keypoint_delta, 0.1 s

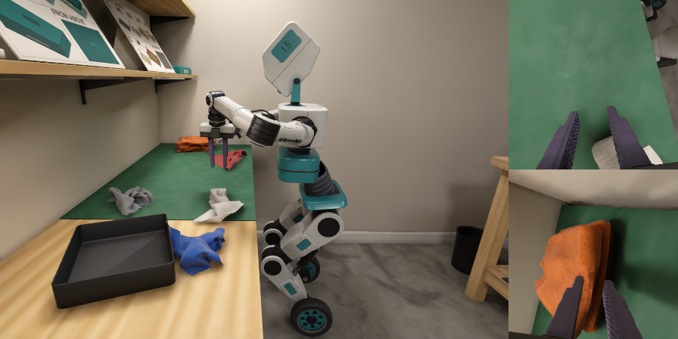R -227 379 1828, -86 52 -4, 51 85 14, 28. L -136 331 1092, 1 99 10, 99 0 -11, 39. Base. Camera 443, 1 31 95, 100 -2 0

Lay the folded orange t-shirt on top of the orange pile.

R515493503498497499507510502 L500500500 B500500500
